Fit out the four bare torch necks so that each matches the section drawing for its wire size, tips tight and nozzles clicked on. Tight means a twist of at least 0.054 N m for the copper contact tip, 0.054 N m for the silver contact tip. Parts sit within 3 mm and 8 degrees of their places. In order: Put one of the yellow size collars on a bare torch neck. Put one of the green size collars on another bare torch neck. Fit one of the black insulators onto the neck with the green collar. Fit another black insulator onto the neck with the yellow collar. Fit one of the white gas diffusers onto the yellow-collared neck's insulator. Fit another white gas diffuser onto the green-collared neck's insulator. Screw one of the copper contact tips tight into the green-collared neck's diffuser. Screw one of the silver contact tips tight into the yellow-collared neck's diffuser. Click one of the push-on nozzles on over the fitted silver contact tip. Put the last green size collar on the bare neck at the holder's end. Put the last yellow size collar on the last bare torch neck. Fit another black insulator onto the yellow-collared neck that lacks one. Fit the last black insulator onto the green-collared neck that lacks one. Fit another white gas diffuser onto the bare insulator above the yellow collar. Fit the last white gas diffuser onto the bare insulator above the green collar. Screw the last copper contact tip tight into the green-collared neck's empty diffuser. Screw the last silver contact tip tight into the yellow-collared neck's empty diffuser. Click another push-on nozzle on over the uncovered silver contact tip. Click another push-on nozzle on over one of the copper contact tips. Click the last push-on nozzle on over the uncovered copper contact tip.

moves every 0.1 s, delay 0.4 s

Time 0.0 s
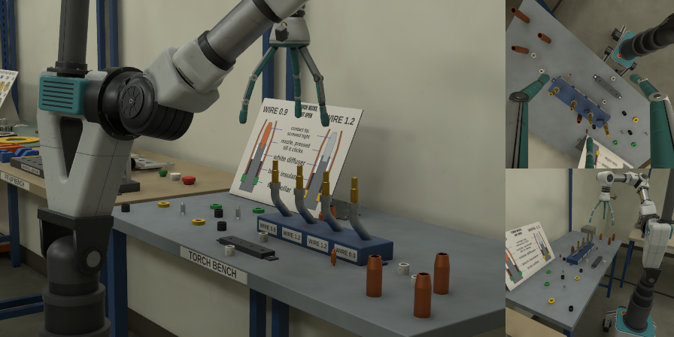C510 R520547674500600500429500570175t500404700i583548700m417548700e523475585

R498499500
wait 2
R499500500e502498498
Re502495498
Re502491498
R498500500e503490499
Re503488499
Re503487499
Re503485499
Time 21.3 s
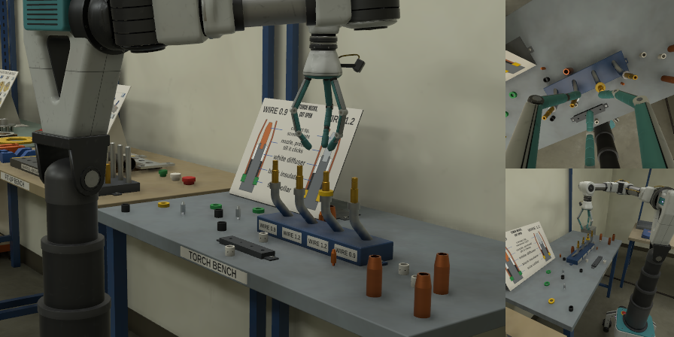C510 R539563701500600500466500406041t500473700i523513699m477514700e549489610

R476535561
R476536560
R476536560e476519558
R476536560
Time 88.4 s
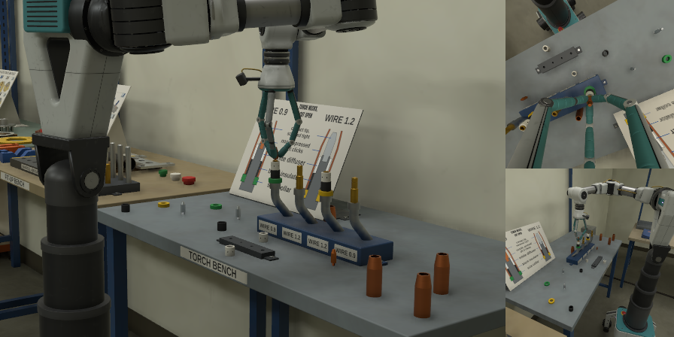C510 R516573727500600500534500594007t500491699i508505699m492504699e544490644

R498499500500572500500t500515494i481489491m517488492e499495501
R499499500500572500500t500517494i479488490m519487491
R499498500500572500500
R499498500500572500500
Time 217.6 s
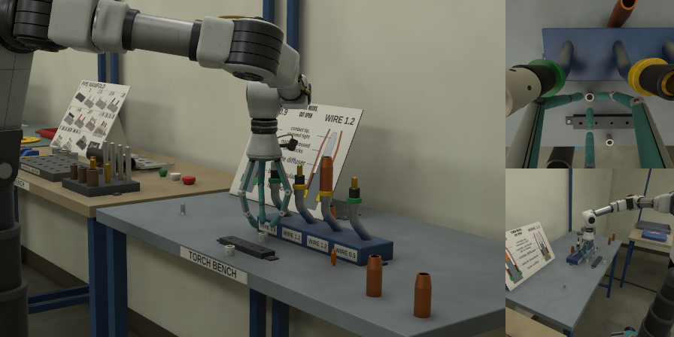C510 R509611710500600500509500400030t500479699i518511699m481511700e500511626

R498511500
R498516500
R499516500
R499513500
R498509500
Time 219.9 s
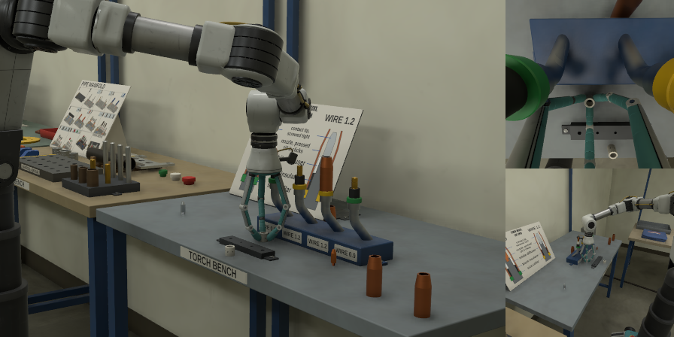C510 R509619710500600500509500400014t500486699i512507699m489506699e499514627

R499445500
R501432500
R504425500
R512424499
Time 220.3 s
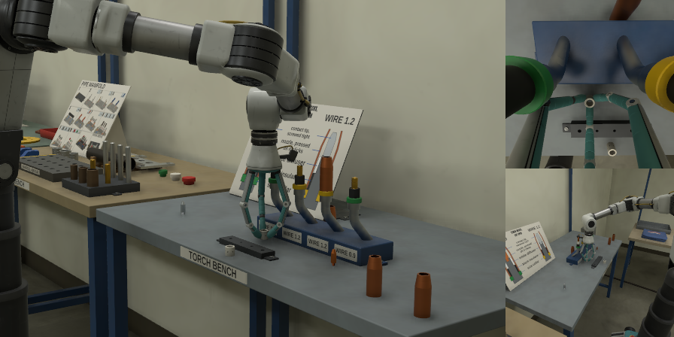C510 R509616710500600500509500400014t500486699i512507699m489506699e500513627

R520428498e500476495
R530440497e501478501
R536454497
R536472497
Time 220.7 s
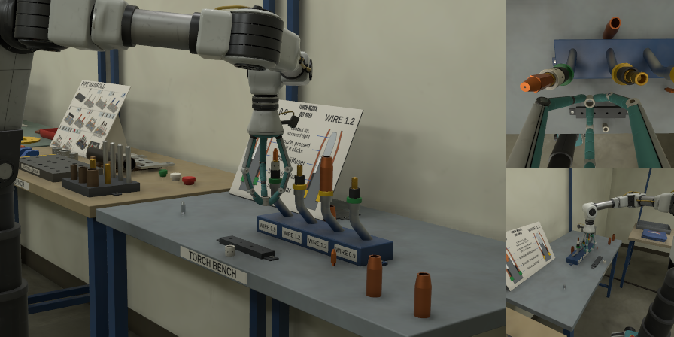C510 R510594710501600501509501400014t500486699i512507699m489506699e500505623

R531485498
R519499498
R509507499
R502508499
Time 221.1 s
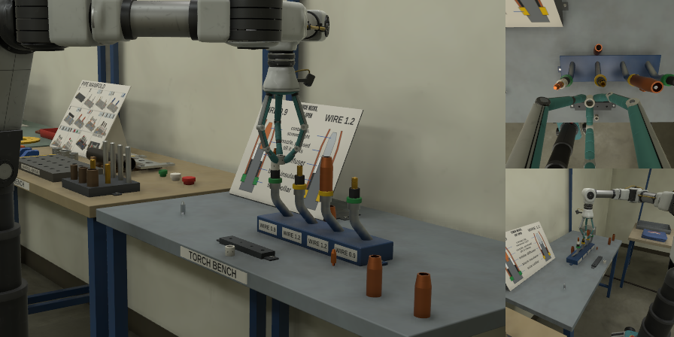C510 R520572709500600500509500400014t500486699i512507699m489506699e500497622

hold
hold
hold
hold
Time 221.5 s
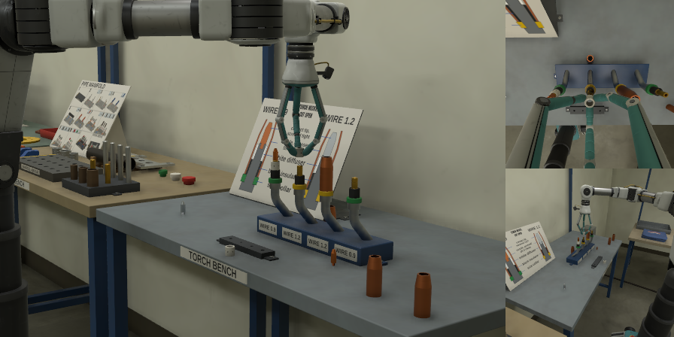C510 R528570709500600500509500400014t500486699i512507699m489506699e500497624

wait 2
R498500500
R498502500
R498504500
R498505500
R498506500
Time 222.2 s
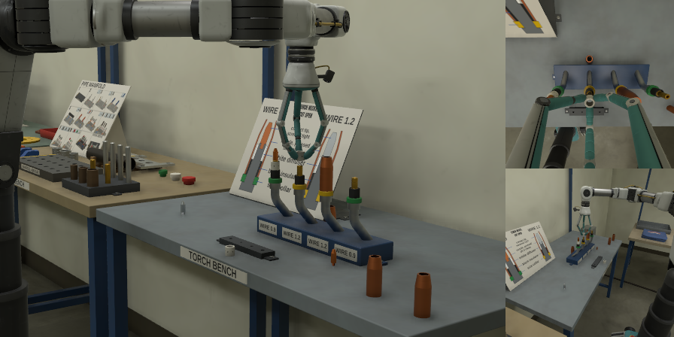C510 R529571709500600500509500400014t500486699i512507699m489506699e500497624

R498506501
R498506500i483491493m517491493
R498505500
R498505500
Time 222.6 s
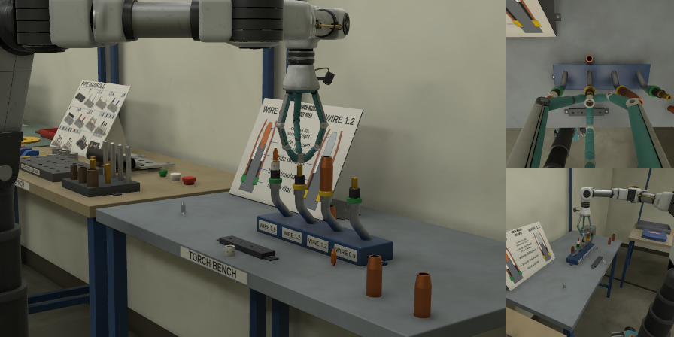C510 R529573709500600500509500400014t500486699i512507699m489506699e500498624

R498505500
R498505500
R498506500
R499506500
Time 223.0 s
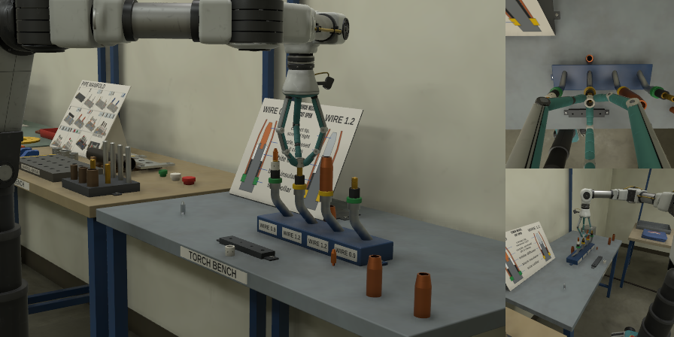C510 R528576709500600500509500400014t500486699i512507699m489507699e500499624

R499505500
R499503500
R498502500t500506498i491494497m510495497
Rt500501500i499499500m501499500
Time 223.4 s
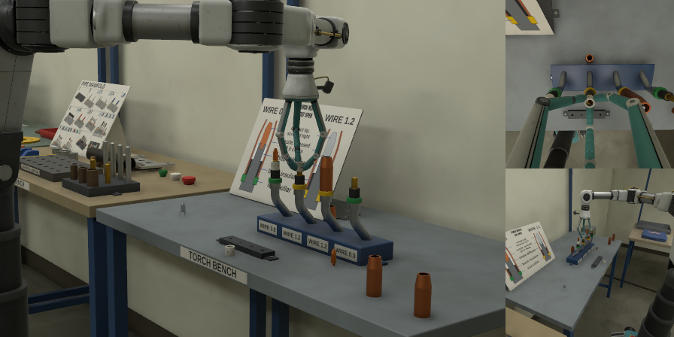C510 R528578709500600500509500400014t500486699i512508699m489507699e500499624

Rt500499500i501500500m499500500
Rt500499500i501501500m499501500
Rt500498500i501501500m498501500
Rt500497500i502501500m498501500
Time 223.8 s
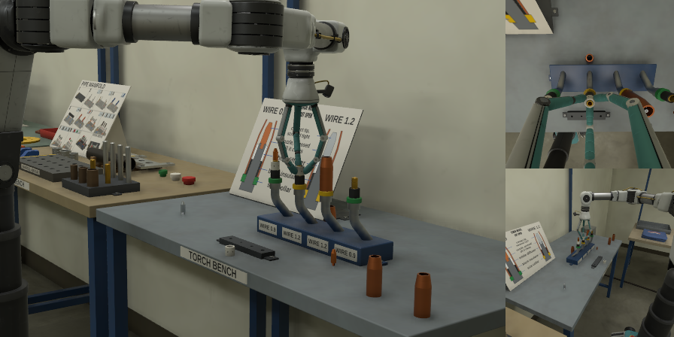C510 R528580709500600500509500400015t500486699i512507699m489507699e500500624

Rt500496500i503502500m497502500
Rt500498500m496502500
Rt500499500
Ri501500500
Rt500499501
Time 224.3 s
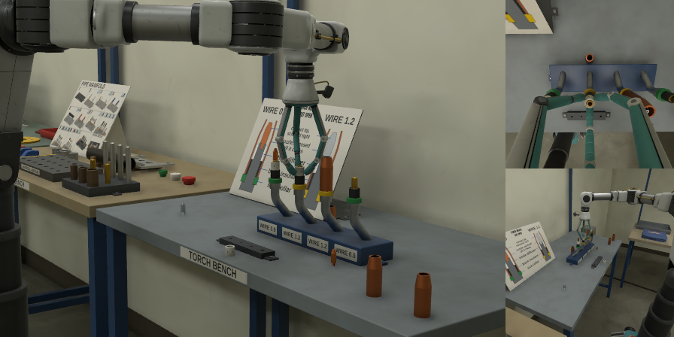C510 R528580709500600500509500400022t500482699i515509700m486508700e500500624

hold
Rt500499500
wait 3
R498489500t500499500i501500500
R498481500
R493474497
R486477492
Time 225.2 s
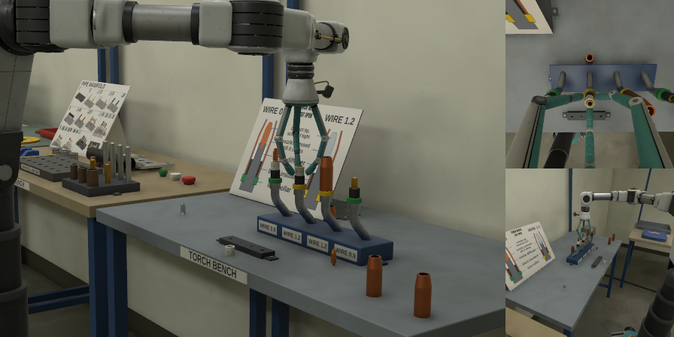C510 R528580709500600500509500400028t500479699i517510700m482510700e500500624

R475491483
R465509476
R456528469e491506464
R452539466
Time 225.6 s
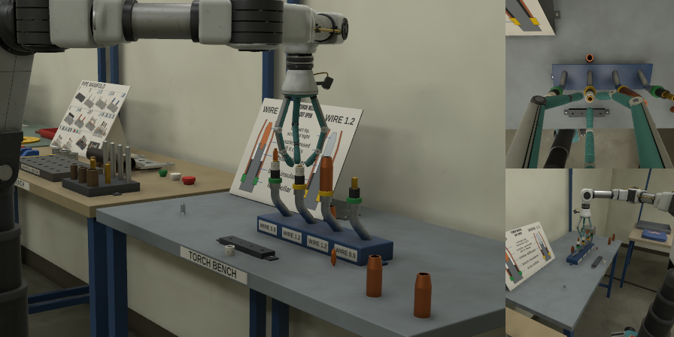C510 R527574708501600500509500400029t500478699i518510700m482510700e500499623

R450547465
R450550466
R454549468
R458547471
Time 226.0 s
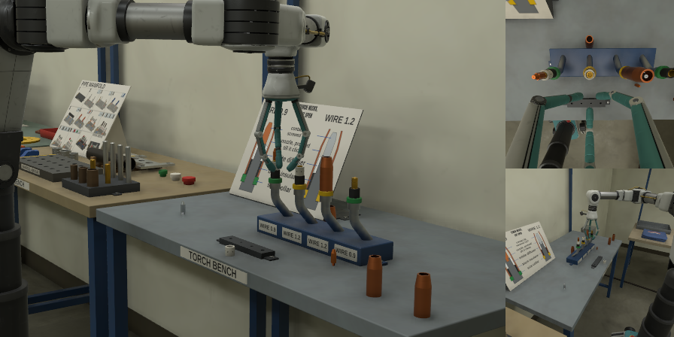C510 R515579699501600500509500400029t500478699i518510700m482510700e498499614

R466541477
R474535483
R484527490
R491519495
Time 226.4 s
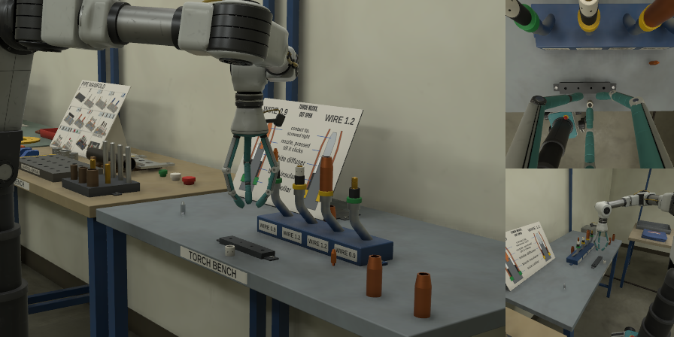C510 R499596687501600500509500400029t500478699i518510700m482510700e494503602

R496510498
hold
hold
hold
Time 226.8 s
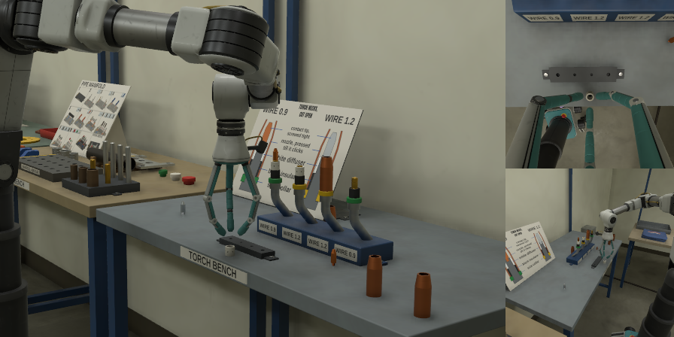C510 R491609681501600500509500400029t500478699i518510700m482510700e492507598

hold
R499504500e500497501
R499510500
R499515500
R499517500
R498513500
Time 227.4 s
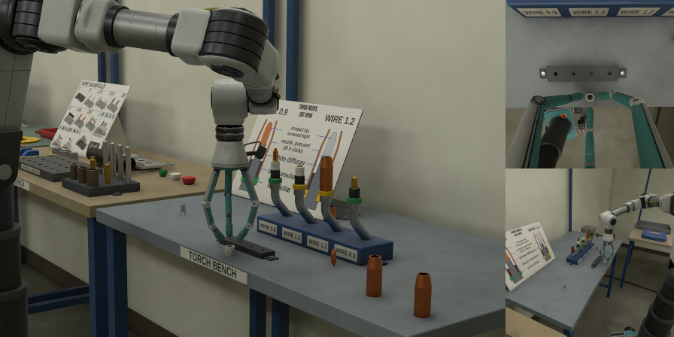C510 R490611681500600500509500400029t500478699i518510700m482510700e492507598

R498509500
hold
R499501500
hold
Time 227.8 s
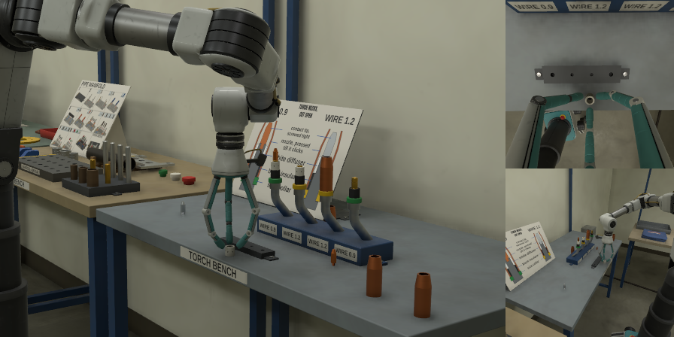C510 R490616681500600500509500400029t500478699i518510700m482510700e493508600

Rt500503500i497498500m503498500
Rt500505500i495497500m505497500
Ri495497500m505497500
Rt500505500i495497499m505497499
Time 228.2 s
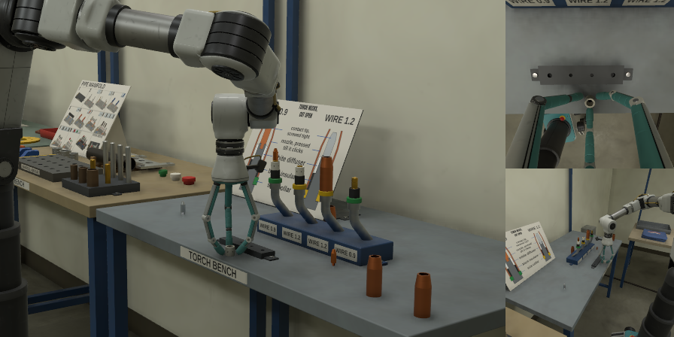C510 R490618681500600500509500400029t500478699i518510700m482510700e493509600

Rt500505500i495497499m505497499
Rt500501500i497499499m503499499
Rt500505498i491495497m509495497
Rt500511496i485491494m515491494
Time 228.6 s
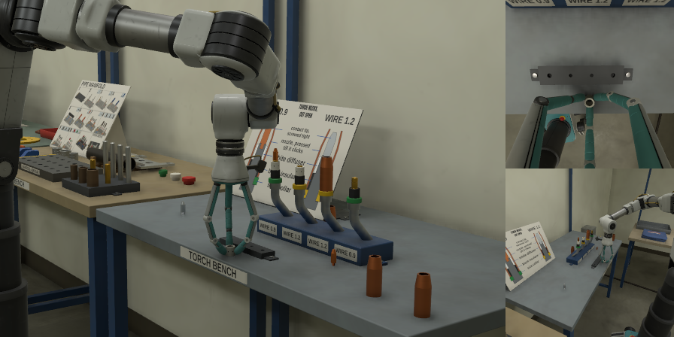C510 R490618681500600500509500400019t500483699i514508700m487508700e493509600

Rt500514494i482489492m518489492
Rt500513495
Rm518490493
hold
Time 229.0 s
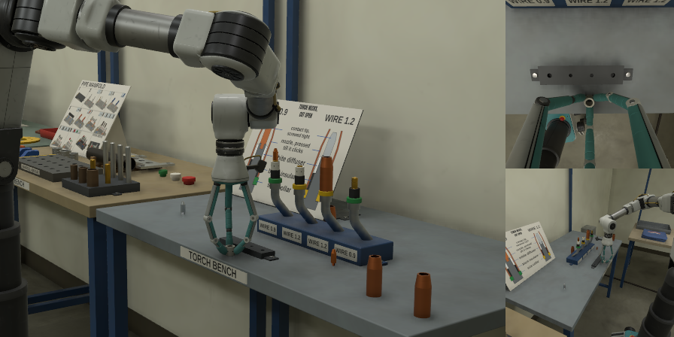C510 R490618681500600500509500400016t500484699i512507700m488507700e493509600

hold
R500491500
R503482499
R515472498
R529466495
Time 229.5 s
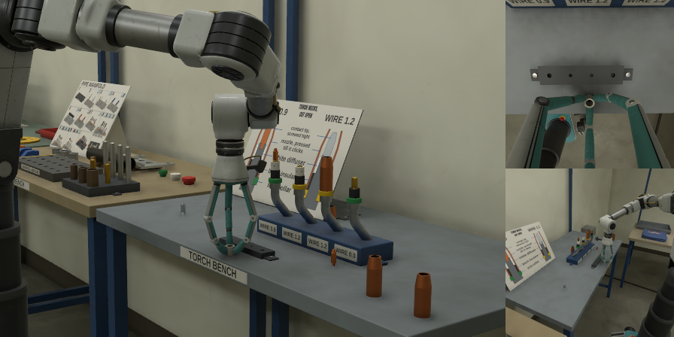C510 R490618681500600500509500400015t500486698i512507699m488506699e493509600

R543460494
R551456492
R555454492
R557453492
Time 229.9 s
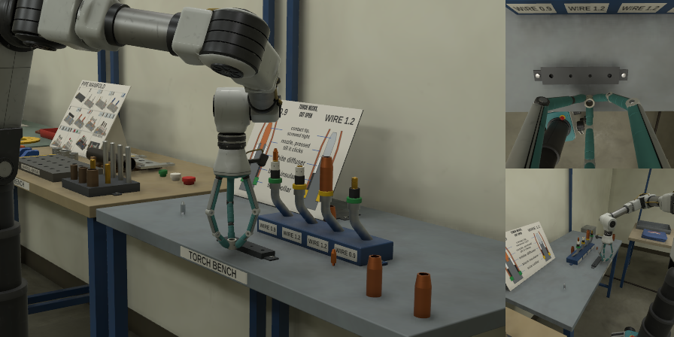C510 R492613681501600500509500400015t500486698i512507699m488506700e492507598

R558453492
R558453492m519491492
R558454492e506490511
R557457492e507490514
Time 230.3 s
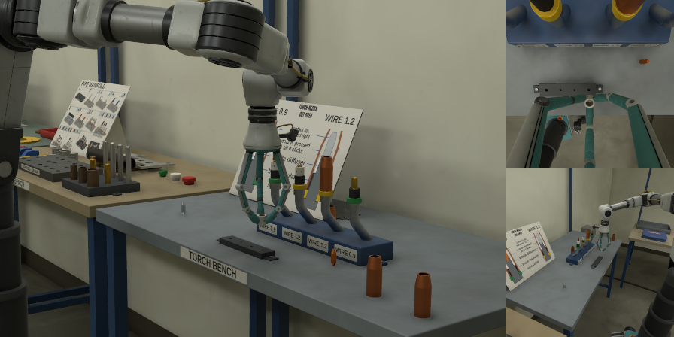C510 R510599678500600500509500400015t500486698i512507699m488506700e490503594

R553461492e508489516
R546467493e508493518
R538475494
R530483496
